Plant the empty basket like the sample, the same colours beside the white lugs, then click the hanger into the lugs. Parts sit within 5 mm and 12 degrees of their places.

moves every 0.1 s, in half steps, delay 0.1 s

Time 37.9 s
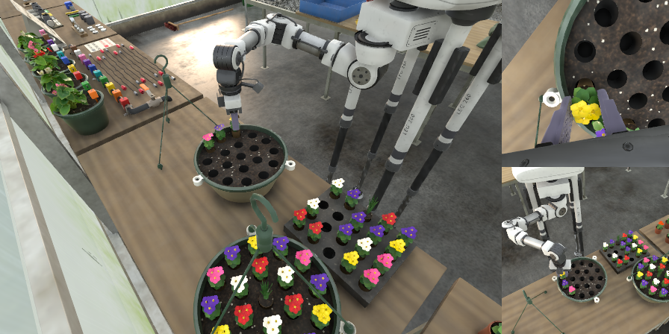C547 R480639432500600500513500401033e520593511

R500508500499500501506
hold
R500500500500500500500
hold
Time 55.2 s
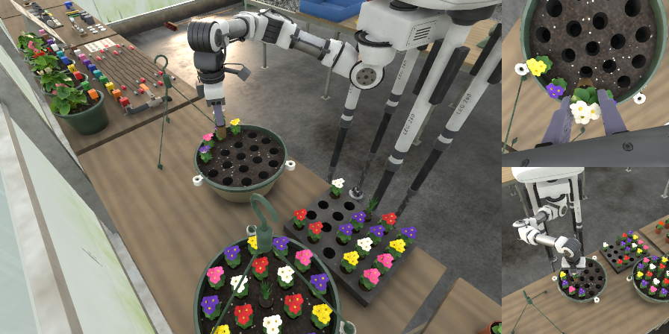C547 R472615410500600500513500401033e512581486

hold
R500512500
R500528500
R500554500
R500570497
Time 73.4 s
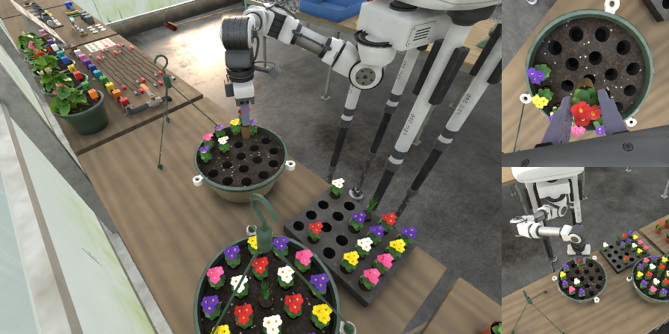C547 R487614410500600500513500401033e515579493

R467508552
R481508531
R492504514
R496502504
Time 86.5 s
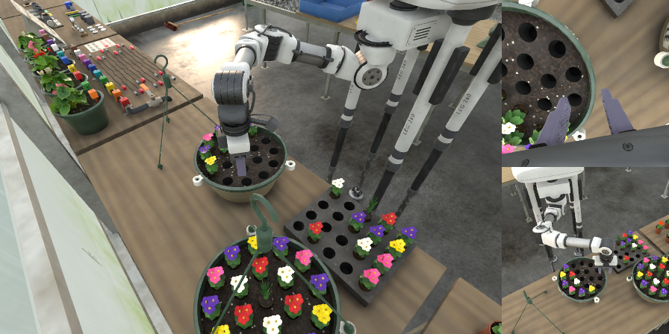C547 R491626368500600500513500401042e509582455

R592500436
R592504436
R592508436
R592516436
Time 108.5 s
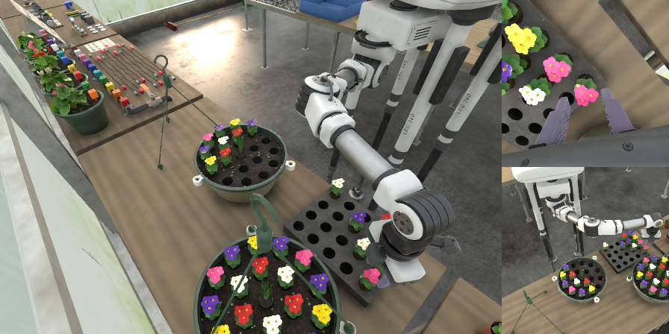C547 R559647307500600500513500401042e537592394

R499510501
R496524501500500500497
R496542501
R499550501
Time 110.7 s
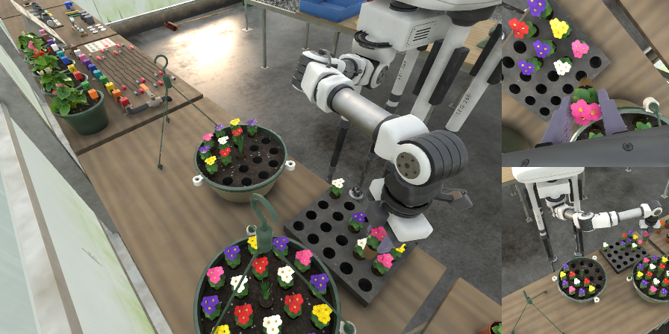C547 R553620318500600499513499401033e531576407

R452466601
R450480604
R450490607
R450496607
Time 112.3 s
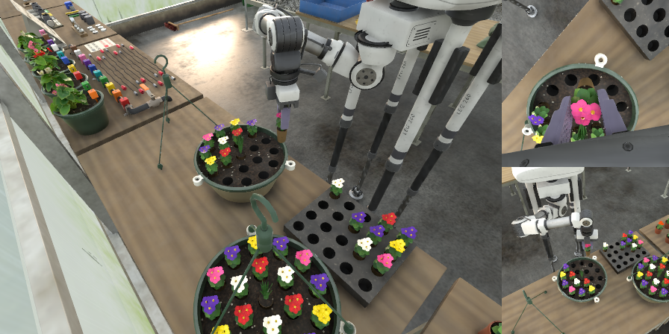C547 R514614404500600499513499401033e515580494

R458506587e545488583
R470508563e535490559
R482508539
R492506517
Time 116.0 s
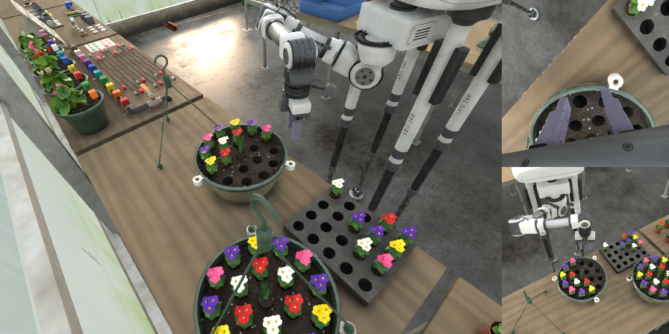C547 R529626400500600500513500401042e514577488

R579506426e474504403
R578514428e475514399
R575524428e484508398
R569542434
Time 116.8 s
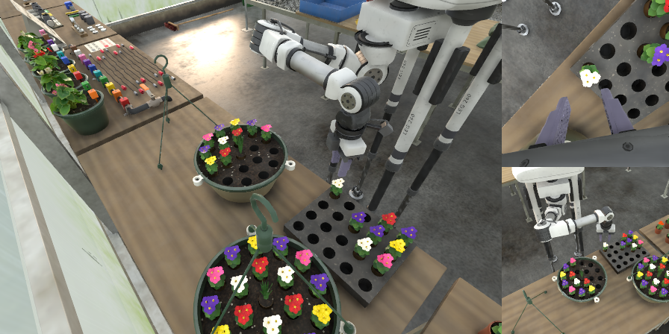C547 R555642375500600500513500401042e510580452

R506536497
R500516500
R500506500
hold
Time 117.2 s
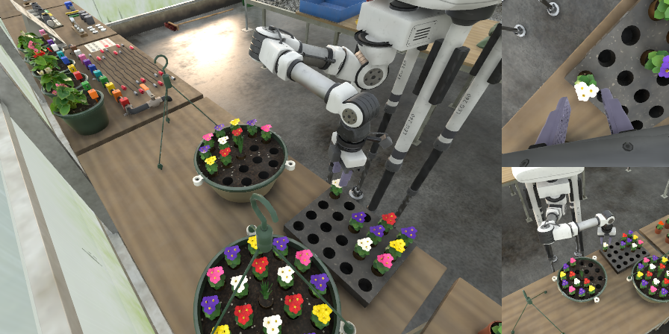C547 R555647374500600500513500401042e509582451

hold
R503512500
R503526500500500500497
R503542500
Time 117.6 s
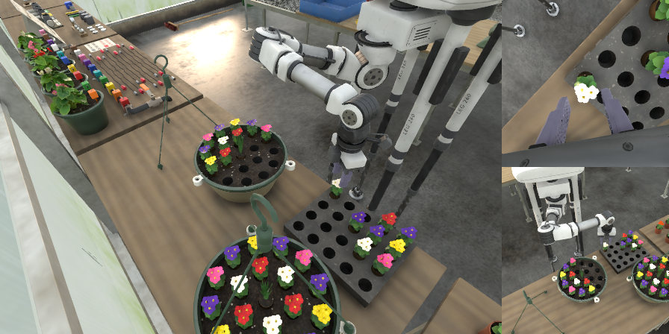C547 R556649374500600500513500401042e509583450

R501550499
R503546500
R501532501
R500516500500500500497
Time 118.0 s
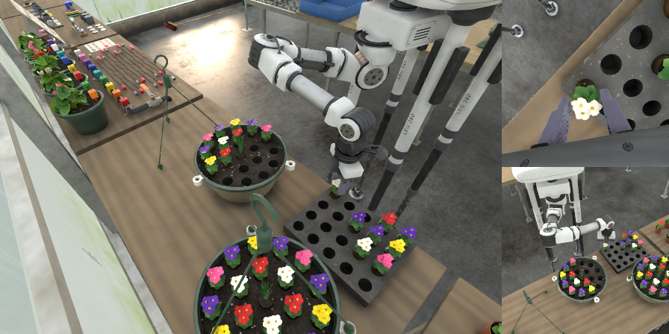C547 R556658374500600500513500401039e508587449

hold
R500500500500500500497
hold
R500500500500500500497
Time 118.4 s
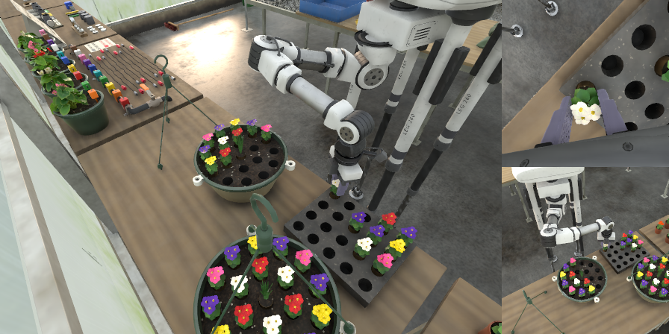C547 R556659374500600500513500401033e508587449

hold
hold
R500488500500500500496
R500472500500500500509
R499444501
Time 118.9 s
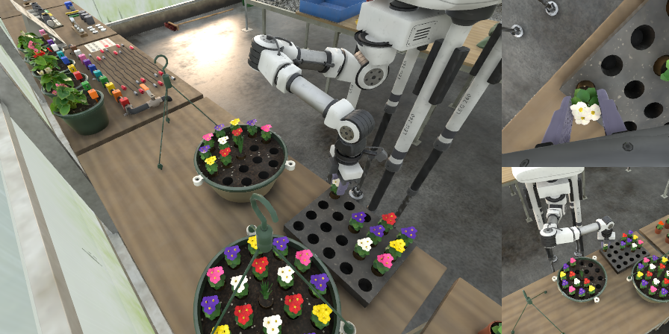C547 R556657374500600500513500401032e508586449

R497422500
R496404501
R492394503e503488511
R480392512e499496521
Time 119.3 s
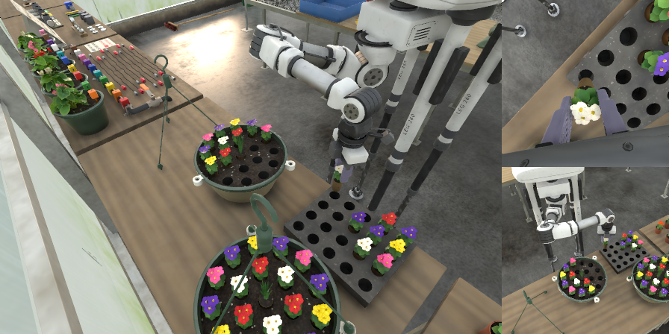C547 R555638375500600500513500401033e510580452

R466398520
R447410532
R433426541
R419446550e506488578
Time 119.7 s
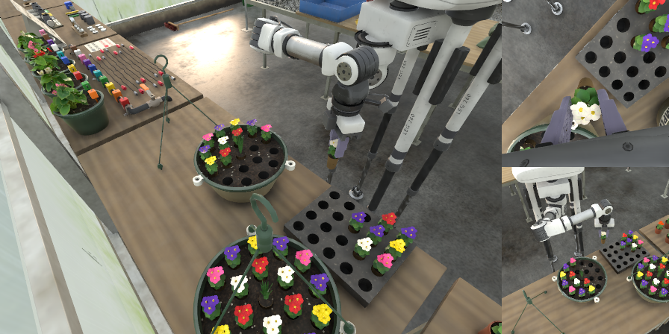C547 R546619381500600500513500401033e510578462

R412462554e507494582
R408476558e506508581
R406488557e504520573
R405496558e507520571
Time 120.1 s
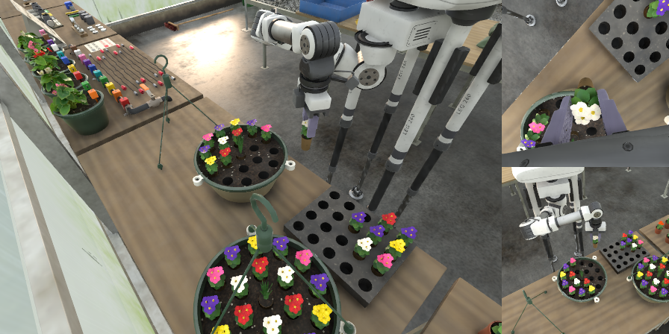C547 R528613392501600500513500401033e511579478

R405500558e513510568
R406502560e515508565
R408502558e525488560
R412504554e522490549
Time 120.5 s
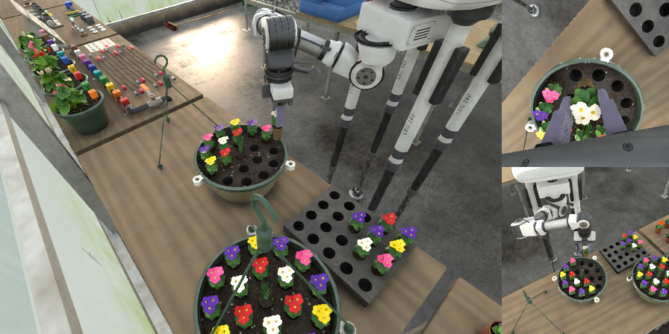C547 R508614405501600500513500401033e514580491

R422506547e515500539
R445508534
R466510520
R485504510
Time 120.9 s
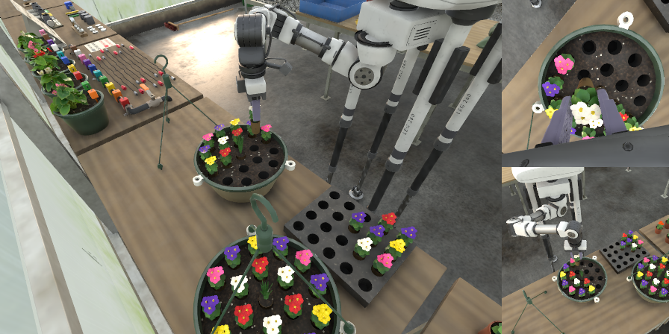C547 R496615413500600500513500401033e516581497

R494502503
hold
hold
R501512499
R501528499
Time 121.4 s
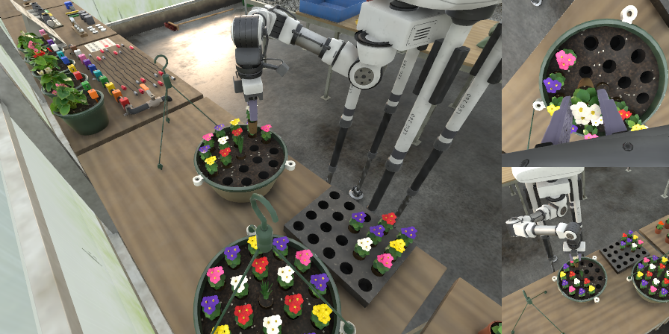C547 R495615413500600500513500401033e516582497

R500554500
R501570501
R501568501
R501556499497500500500
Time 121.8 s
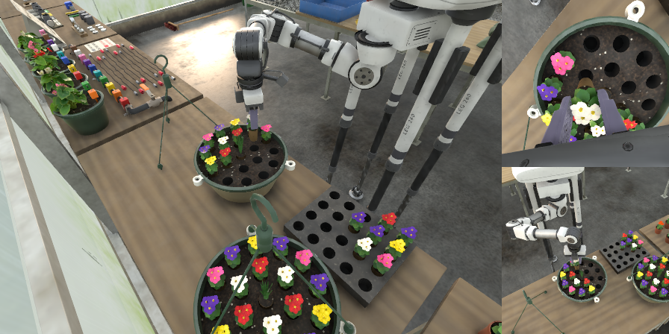C547 R496627413500600501513501401033e515588499

R500544500
R500538500
R500536500
R500534500
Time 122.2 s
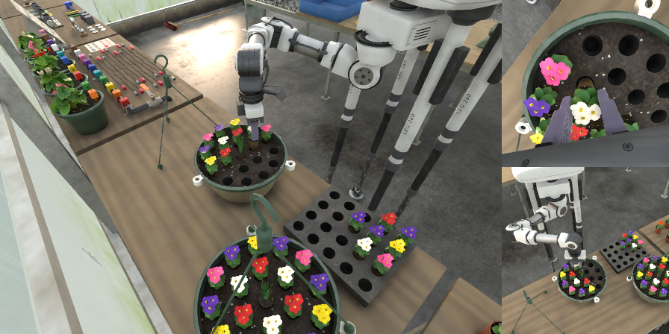C547 R496636413500600500513500401033e514592500

R500526500
R501516501500500500510
R500508500500500500506
hold
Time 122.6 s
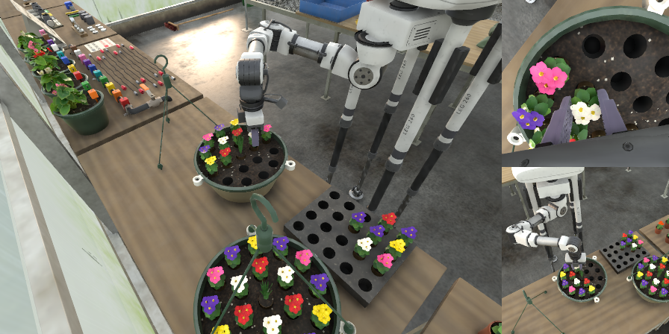C547 R496641413500600500513500401033e514594501

hold
hold
hold
hold
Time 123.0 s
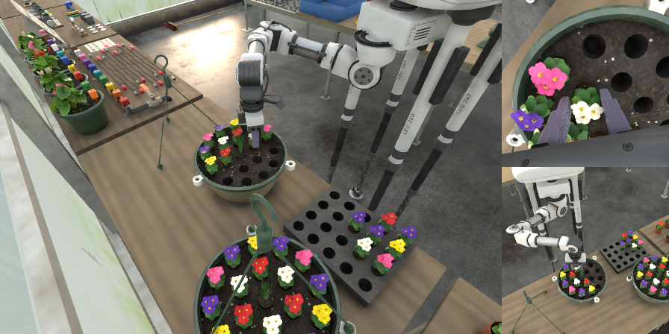C547 R496641413500600500513500401039e514594500

hold
R500488500
R501472499
R506448494
R517434486500500500503
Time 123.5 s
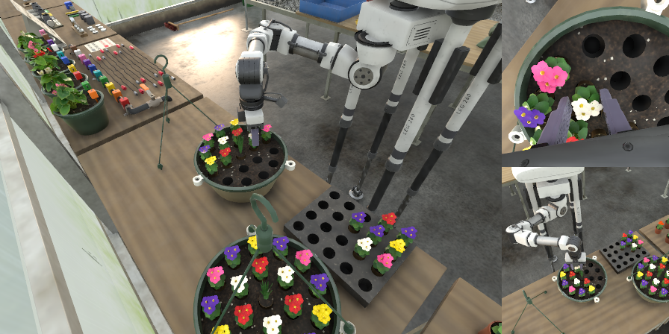C547 R496637413500600500513500401039e514592500

R540444461
R562464438
R576482424
R579488421
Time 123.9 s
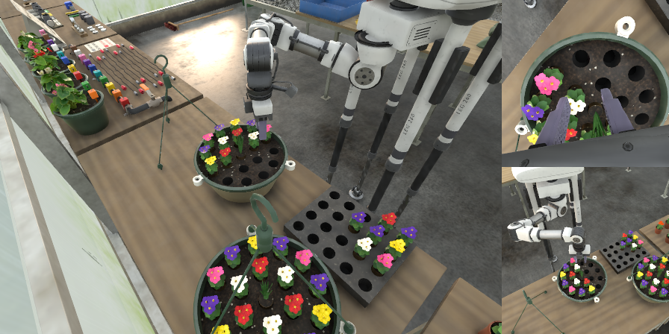C547 R505627404500600499513499401042e512585490

R579494421
R579496421500500500500
R579500421
R579500421
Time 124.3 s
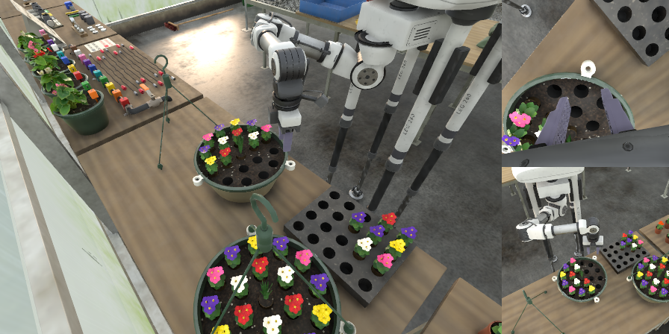C547 R521626387500600500513500401042e510580473

R579500421
R581500422501500499500
R581504422
R579508421
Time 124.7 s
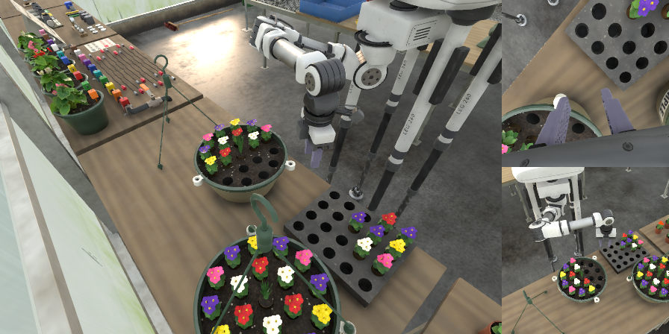C547 R537626371500600501513501401042e511577453

R576516421e512518398
R576524424e515530395
R572540428
R567554434
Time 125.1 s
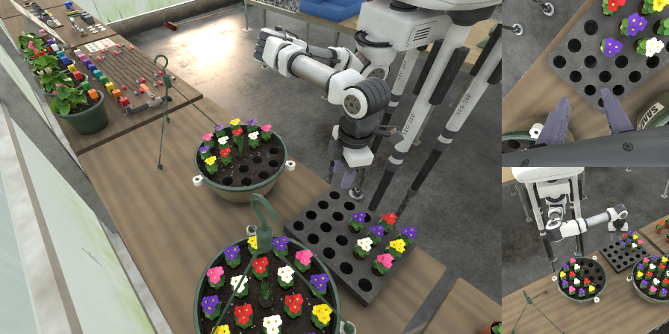C547 R553630355500600501513501401042e514581432

R551568450
R535574467
R517560483
R508540494
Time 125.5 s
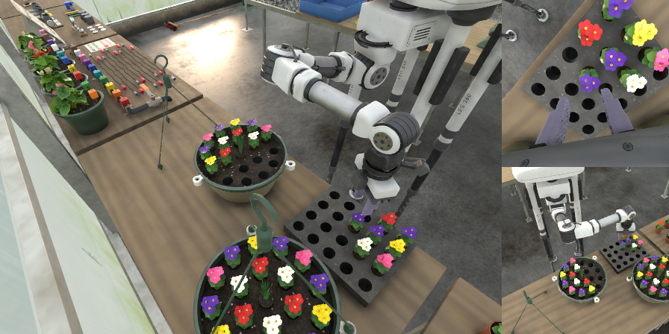C547 R562644345500600501513501401042e517586422

R501518499
hold
hold
hold
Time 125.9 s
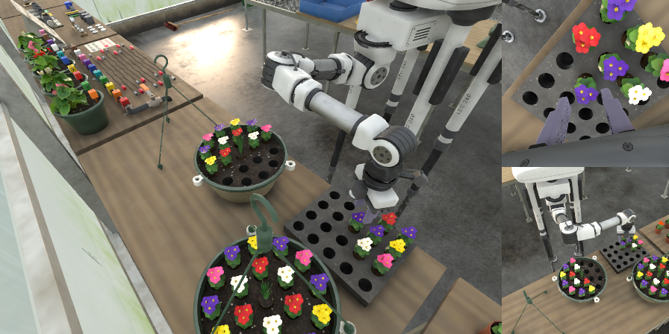C547 R563647344500600500513500401042e516587421

R497512500
R497526500500500500497
R499542499
R501550499
R500546500
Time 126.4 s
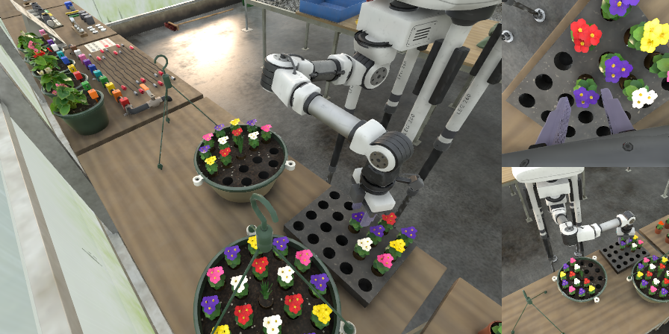C547 R562653344500600500513500401042e516591421

R501532501
R500516500499500501497
hold
R500500500500500500497
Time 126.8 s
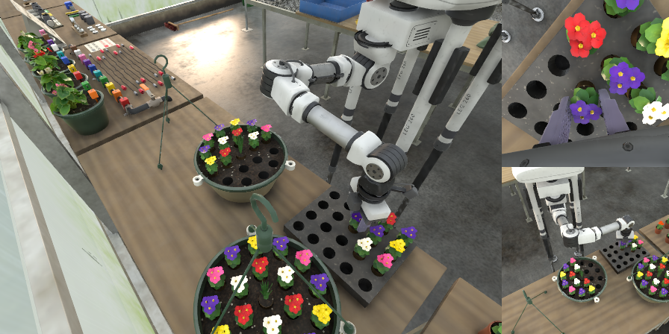C547 R562659344500600500513500401036e516593421

hold
hold
hold
R500488500
R500472500
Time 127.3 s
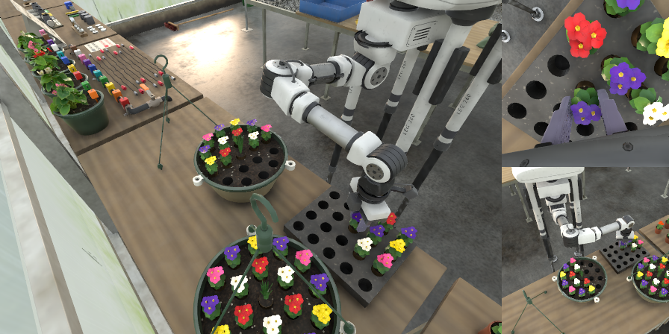C547 R562659344500600500513500401033e516593421

R499446499
R497424500
R496404501
R492394503
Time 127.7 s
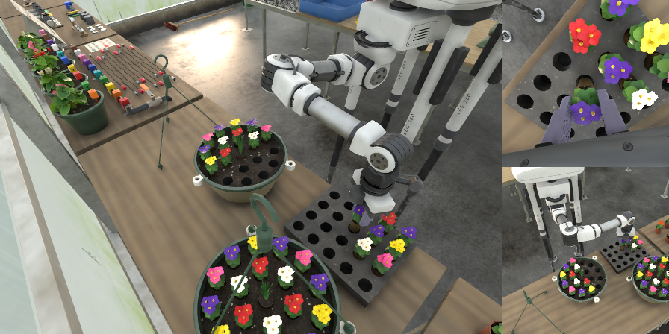C547 R562647344500600500513500401033e517586422

R476394508
R462400513
R441412521
R427426527
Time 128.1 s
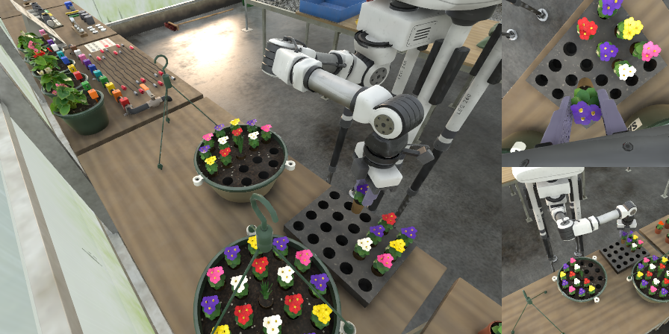C547 R557626347500600500513500401033e517578428

R413444533
R404458536
R400474537
R397484537
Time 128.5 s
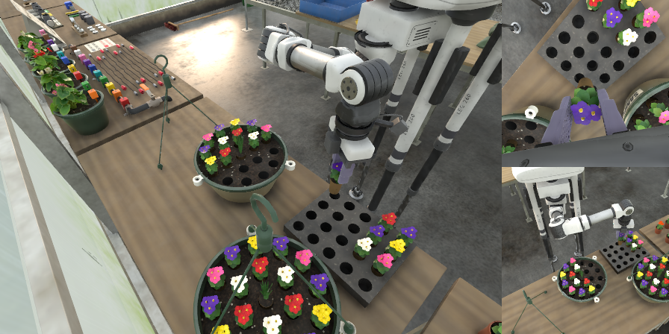C547 R539614354500600500513500401033e514576439

R396494539
R396498539
R396500539
R396500539
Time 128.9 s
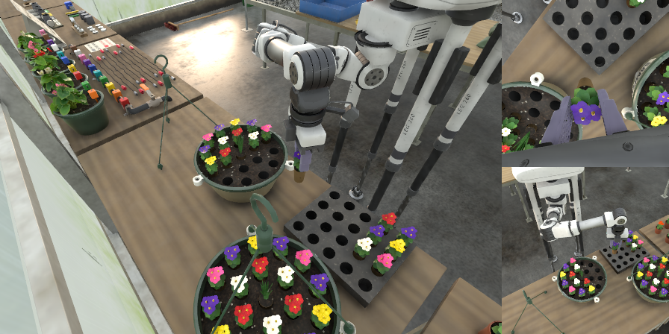C547 R518613362500600500513500401033e510579449

R396502539
R396502539
R396502539
R397502537
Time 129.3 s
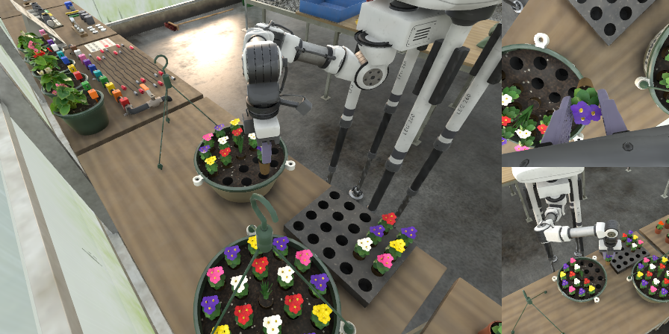C547 R497613370500600500513500401033e509581456

R404506536
R416506533
R440508522
R463508512
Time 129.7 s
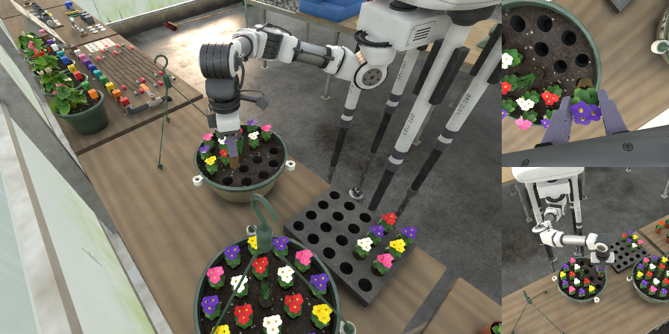C547 R478614378500600500513500401033e508583458

R485506505
hold
hold
hold
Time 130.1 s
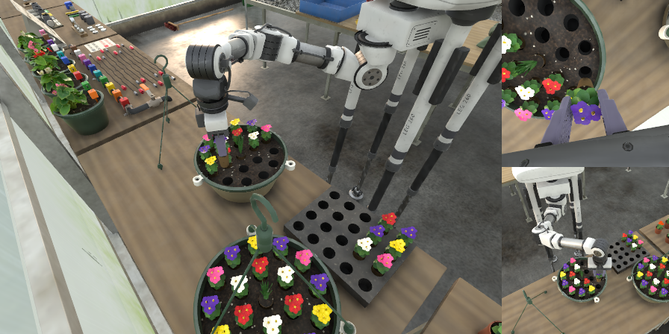C547 R475615379500600500513500401033e508583458

R500512500
R500528500
R500556500499500499500
R500572500
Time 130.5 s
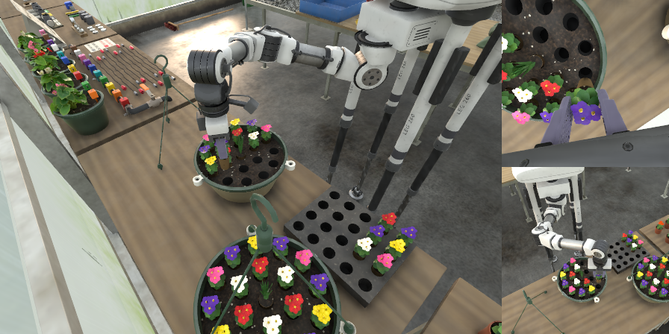C547 R475621379500600500513500401033e507586459

R500572503
R500558500
R501546499
R500538500
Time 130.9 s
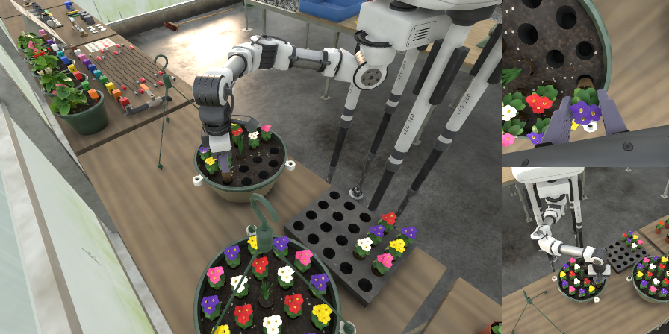C547 R475634379500600500513500401033e506592461

R499536501
R500534500
R501526499
R500518500500500500506
